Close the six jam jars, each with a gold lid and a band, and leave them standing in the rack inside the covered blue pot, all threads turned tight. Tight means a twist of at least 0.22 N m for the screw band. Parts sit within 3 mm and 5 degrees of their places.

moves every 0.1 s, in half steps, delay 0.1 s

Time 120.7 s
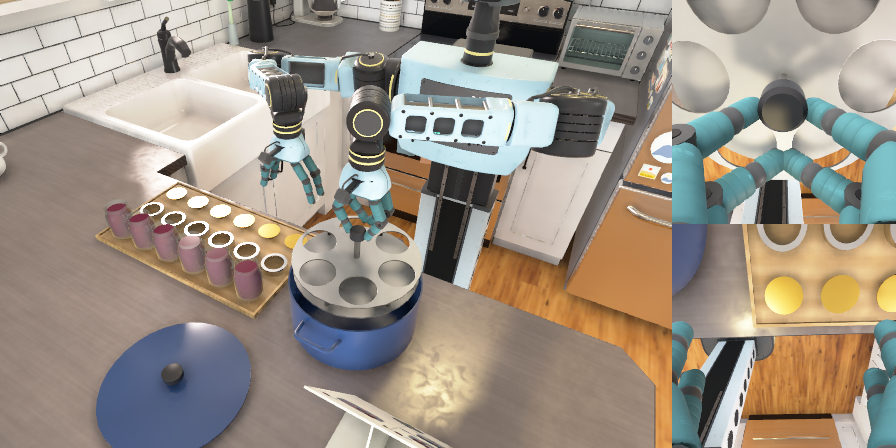C540 R475641455500600500414500551112t519434631i519566631m481566631r481434631e456600527 L513630404500600500414500552022t518518630i519480631m481495625r481505625e590578403

L504600501
L504608501
L504604501
L505596503
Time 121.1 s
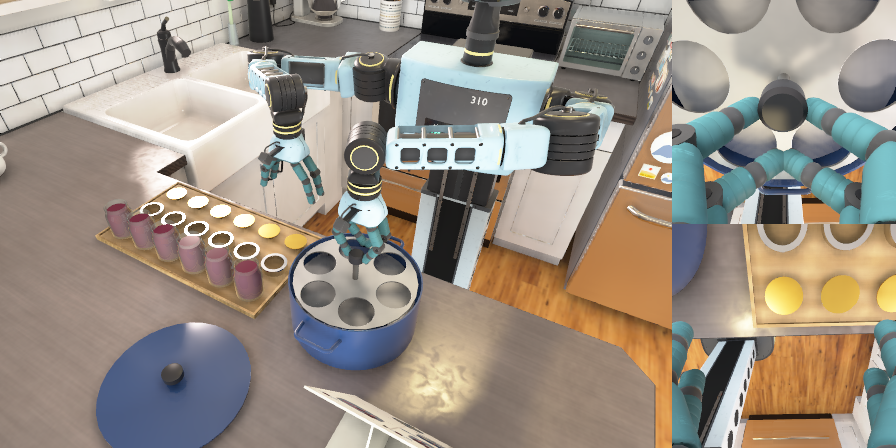C540 R475641454500600500414500551112t519434631i519566631m481566631r481434631e456600527 L513645404500600500414500551022t518518630i519480631m481495625r481505625e590583401

L505574503
L505552503
L504534501
L504526501t500473487i500542474
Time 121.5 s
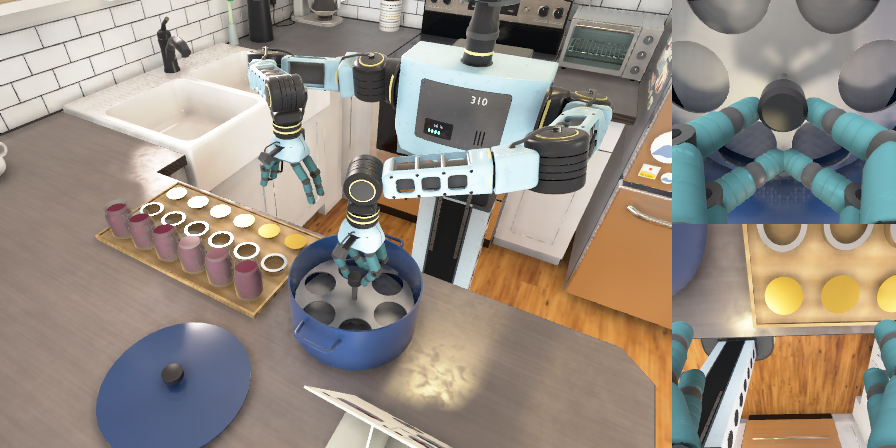C540 R475641455500600500414500551112t519434631i519566631m481566631r481434631e456600527 L514660404501600500414500552022t518518630i519480631m481495625r481505625e589591400

hold
hold
hold
hold
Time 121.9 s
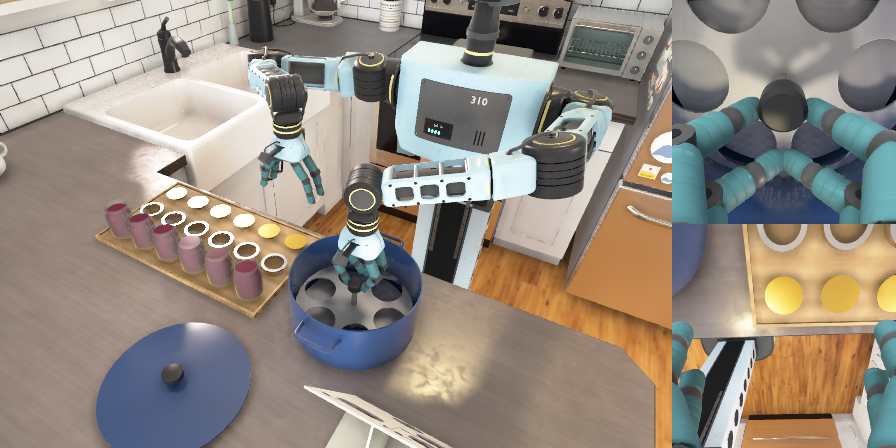C540 R475641455500600500414500551112t519434631i519566631m481566631r481434631e456600527 L514663404500600500414500552022t518518630i519480631m481495625r481505625e589592400

Rt500512500i500488500m500488500r500512500 L504502501t500486495i500523490m500512493r500488493
Lt500499500i500499500m500499500r500499500
Rt500511500i500489500m500489500r500511500 Lt500502500i500498500m500498500r500502500
Rt500510499i500490499m500490499r500510499 Lt500504500i500496500m500496500r500504500
Rt500511500i500489500m500490500r500511500 Lt500508500i500493500m500489502r500512502
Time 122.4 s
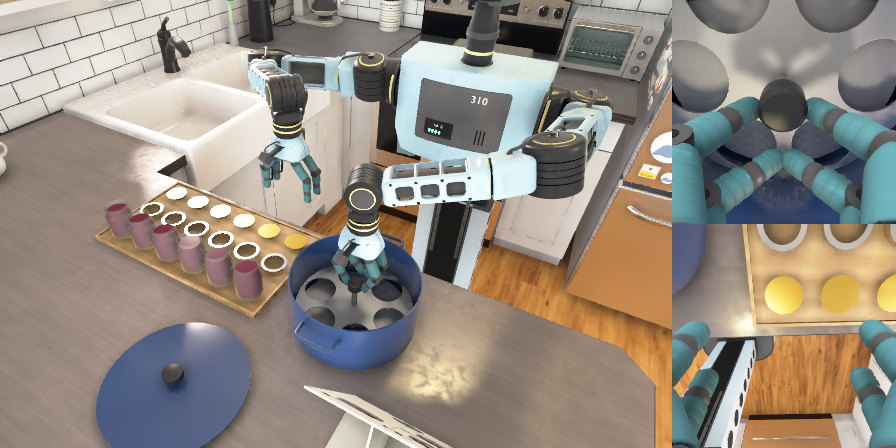C540 R475641455500600500414500551093t519446631i519555632m481555632r481445632e456600527 L514663404500600500414500552026t518520631i519478631m481493626r481506626e589592400

Rt500511500i500489500m500489500r500511500 Lt500508500i500492500m500486504r500515504
Rt500512500i500489500m500489500r500511500 Lt500504500i500497500m500486504r500515504
Rt500511500i500489500m500489500r500511500 L502498502m500489503r500511503
Rt500505500i500490500m500490500r500510500 Li500502500m500493502r500507502
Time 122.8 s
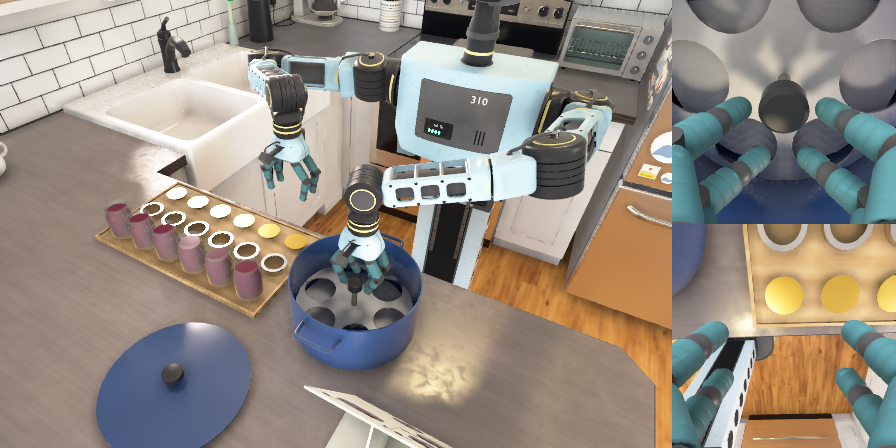C540 R475641455500600500414500551065t519461631i519542631m481542631r481458631e456600527 L514663404500600500414500552040t518528631i519471631m481479629r481521629e589592400

Rt500504500i500496500m500496500r500504500
Rt500501500 Lm500497501
Rt500506499i500493499m500493499r500507499 Lr500502500
Rt500501500i500499500m500499500r500501500 L502488500
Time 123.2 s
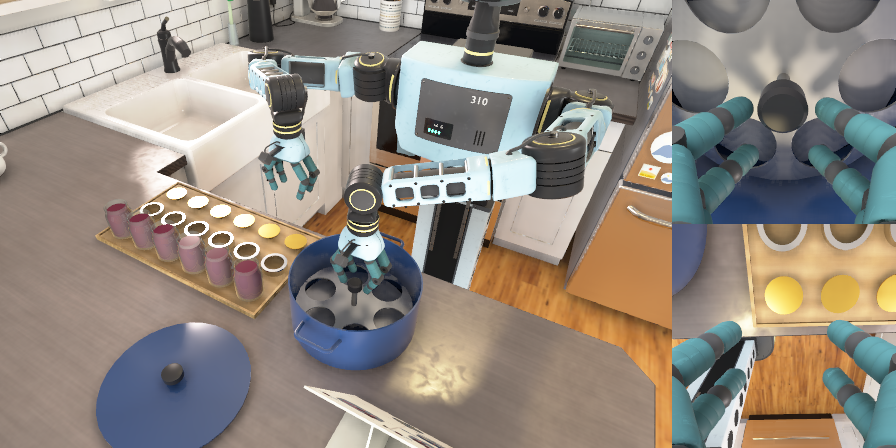C540 R475641455500600500414500551054t519466631i519536631m481536631r481464631e456600527 L514663404500600500414500552039t518527631i519473631m481474631r481526631e589592400

Rt500505499i500492499m500492499r500508499 L502472502r500501500
Rt500498500i500501500m500501500r500499500 L510450500
L524428498
L552424494
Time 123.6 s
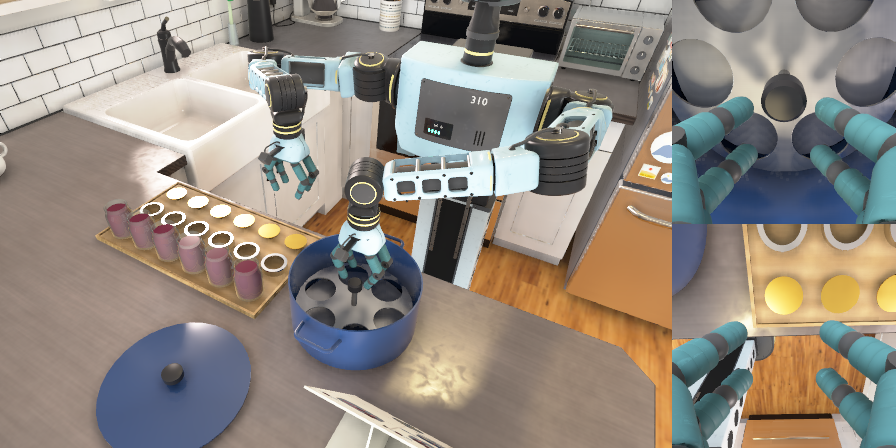C540 R475641455500600500414500551048t519468631i519532631m481532631r481468631e456600527 L514656404500600500414500551038t518527631i519473631m481473631r481527631e590588399

L590440490e580452468
L617458486
L635470486
L641472485
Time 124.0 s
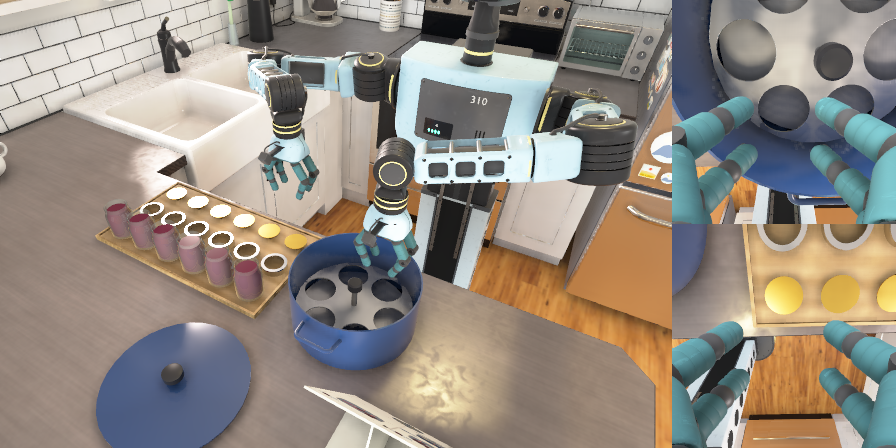C540 R475641455500600500414500551050t519466631i519533631m481533631r481467631e456600527 L530648402499600499414500552038t518527631i519473631m481473631r481527631e606581394

L643474484
L641474485
L641476485
L641476485
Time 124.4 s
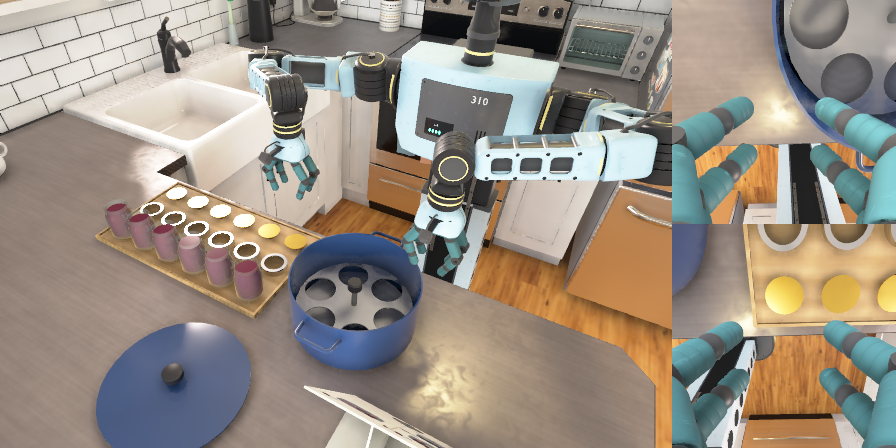C540 R475641455500600500414500551051t519466631i519533631m481533631r481467631e456600527 L553644399499600499414499552038t518527631i519473631m481473631r481527631e629579391

L643476484e639504521
R504508501 L643476484
R504524501 L642476487
R502552502 L642478487
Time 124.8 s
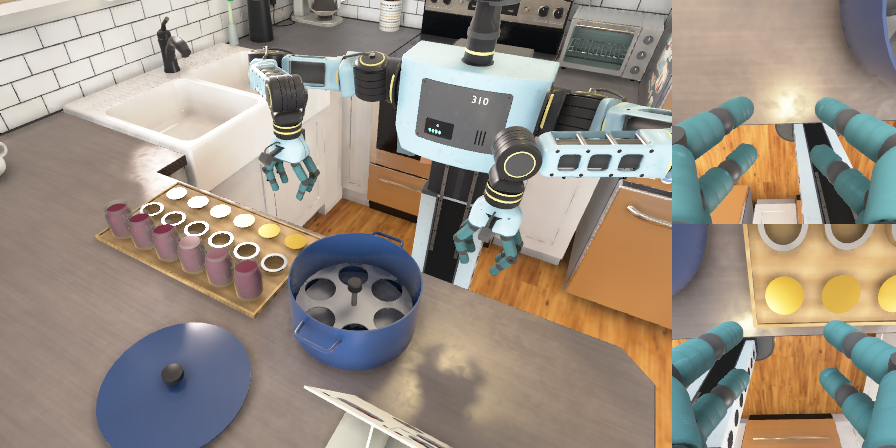C540 R475642455500600500414500551051t519466631i519533631m481533631r481467631e456600527 L576640396499600499414499551038t518527631i519473631m481473631r481527631e653581395

R502584500 L640478487
R502608502 L637478485
R502620502498498500500 L633478486
R502612502 L618480488
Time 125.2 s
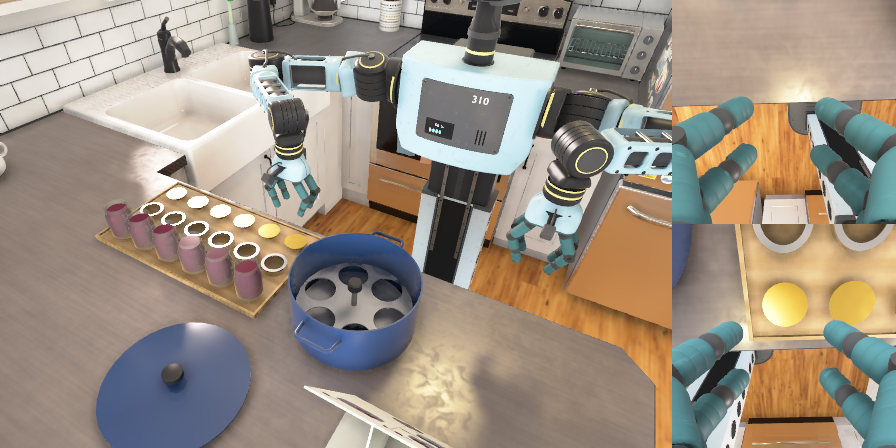C540 R475658454500600501414500551051t519466631i519533631m481533631r481467631e456603528 L598636393498600499414499551038t518527631i519473631m481473631r481527631e674589407

R503590504 L594484492
R503562504 L564490494
R500534502 L534494497
hold
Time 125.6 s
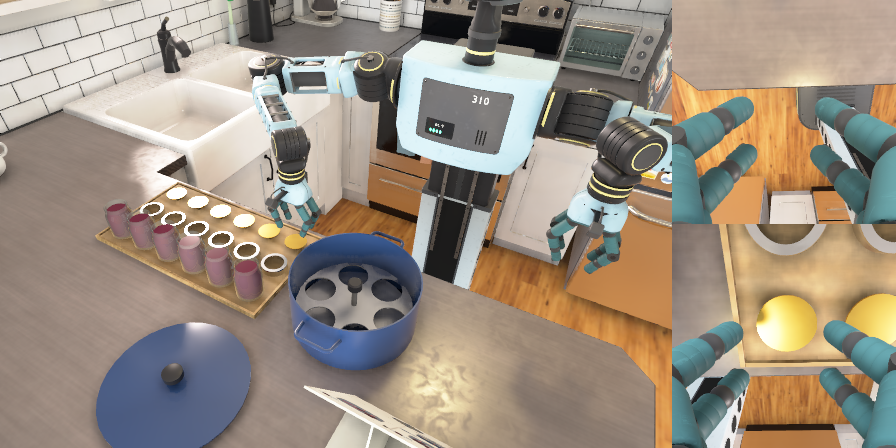C540 R476670454500600500413500550051t519466631i519533631m481533631r481467631e457605528 L610634392499600500414499552038t518527631i519473631m481473631r481527631e682594415

hold
hold
hold
hold
hold
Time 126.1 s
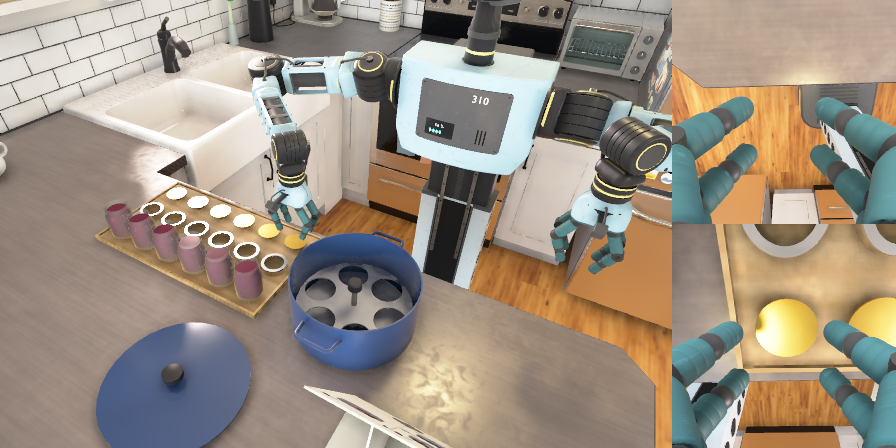C540 R476671454500600500413500550051t519466631i519533631m481533631r481467631e457606528 L611634392500600500414500551038t518527631i519473631m481473631r481527631e682594415

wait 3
R499516504
R497532505
R497548505
R499552504
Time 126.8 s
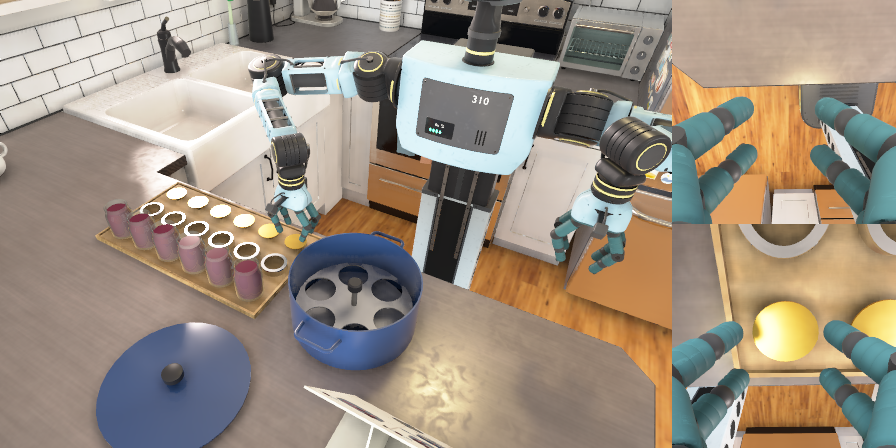C540 R475675455500600500413500550051t519466631i519533631m481533631r481467631e457606528 L611634392500600500414500552038t518527631i519473631m481473631r481527631e682594415

R501548504
R502538502
R502524502
hold
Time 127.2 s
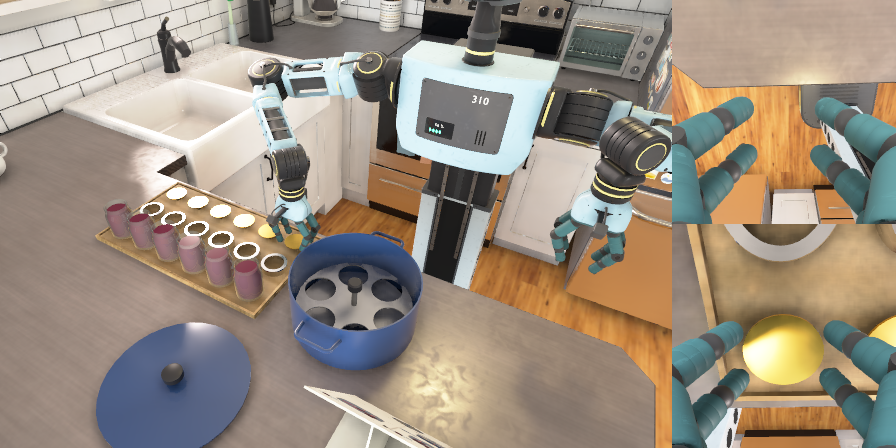C540 R475681455500600500413500550051t519466631i519533631m481533631r481467631e457608527 L611634392500600500414500551038t518527631i519473631m481473631r481527631e682594415

hold
Rt500505500i500495500m500495500r500505500
hold
Rt500505500i500495500m500495500r500505500
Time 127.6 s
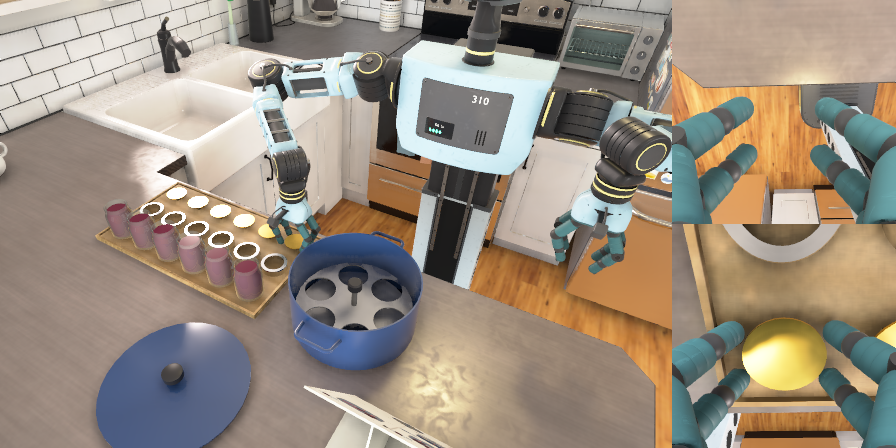C540 R475682455500600500413500550045t519470631i519531631m481531631r481469631e457609527 L611634392500600500414500551038t518527631i519473631m481473631r481527631e682594415

Rt500500501i500499500m500499500r500501500
Rt500501500i500498500m500498500r500502500
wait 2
R500486502
R497470496
R489452481
